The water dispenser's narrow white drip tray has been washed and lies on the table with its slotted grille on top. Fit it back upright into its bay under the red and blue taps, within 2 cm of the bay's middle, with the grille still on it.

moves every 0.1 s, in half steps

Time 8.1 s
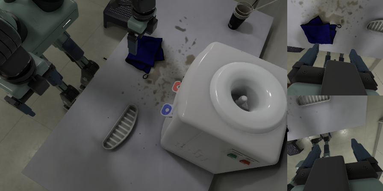C566 R443631305500600500450500413094e378563340 L507650367500600500450500413094e465576428

L500500500500500500460
L499504496499500498460
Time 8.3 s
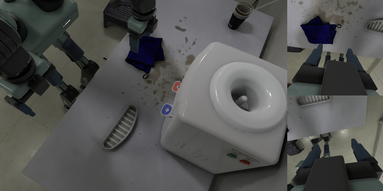C566 R443631305500600500450500413094e378563340 L507650367500600500450500413058e465576428

L499508490496500495460
L496518476492502488472
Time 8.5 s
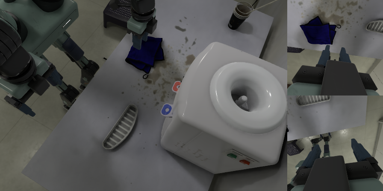C566 R443631305500600500450500413094e378563340 L507651367501600500450500414033e465576428

L495530460487502481500
L491542442482504472500
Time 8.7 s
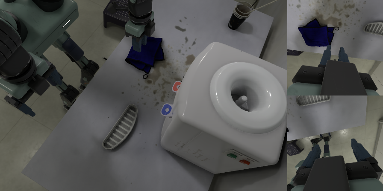C566 R443631305500600500450500413094e378563340 L507653364506600496449500414026e465576428

L489554423478504465500
L487562411474506460500
